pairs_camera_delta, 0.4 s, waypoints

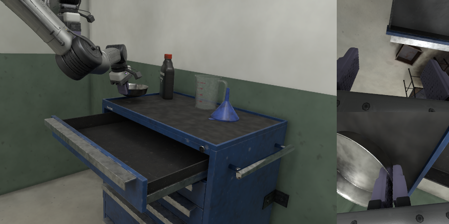R -197 -96 1159, 9 83 55, -41 53 -74, 6. L -388 -280 1026, -6 96 27, 66 24 -71, 94. Camera 402, 6 -96 -27

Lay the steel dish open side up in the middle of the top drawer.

R: position x=-6 y=+39 z=-143 rotation rx=-0.4 ry=+11.2 rz=+2.9 grip=-6 | L: position x=+0 y=+0 z=+0
